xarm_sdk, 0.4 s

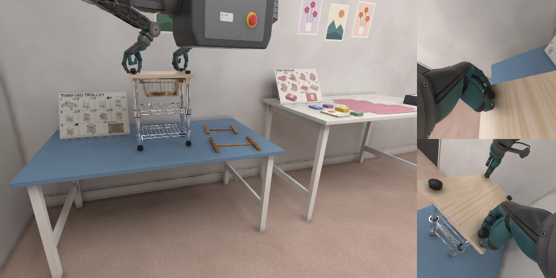R 596 -138 441, 0 0 -100, 0 100 0, 26, tips 15 24 124, 24 65 125, 6 64 126, -10 40 66. L 496 179 443, 0 -1 -100, 10 -99 1, 37, tips 15 -21 124, 24 -73 126, 7 -73 125, -10 -40 66. Base. Camera -744 534 529, 78 -52 -34, -54 -84 2
right.set_servo_cartesian([596.2, -137.6, 441.1, -179.8, 0.2, -179.8])
right.set_gripper_position(228)
right.move_thumb(15.3, 23.7, 124.3)
right.move_index(24.3, 64.6, 125.5)
right.move_middle(6.2, 64.4, 125.9)
right.move_ring(-9.8, 40.4, 66.1)
left.set_servo_cartesian([495.5, 178.7, 443.5, 179.2, 0.0, 6.0])
left.set_gripper_position(329)
left.move_thumb(14.9, -20.9, 124.4)
left.move_index(24.2, -73.1, 125.8)
left.move_middle(6.6, -73.1, 125.0)
left.move_ring(-10.2, -40.3, 65.6)
base.move(0.0, 0.0, 0.0)

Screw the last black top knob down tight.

right.set_servo_cartesian([596.2, -138.1, 440.8, -179.3, 0.4, -195.2])
right.set_gripper_position(63)
right.move_thumb(17.0, 45.6, 118.1)
right.move_index(22.2, 55.1, 121.6)
right.move_middle(5.3, 53.8, 121.4)
right.move_ring(-9.8, 40.4, 63.1)
left.set_servo_cartesian([495.5, 178.5, 443.5, 179.2, 0.0, 6.0])
left.set_gripper_position(332)
left.move_thumb(14.8, -21.0, 124.4)
left.move_index(24.2, -73.0, 125.8)
left.move_ring(-10.2, -40.3, 65.7)
base.move(-0.1, -0.1, 0.0)
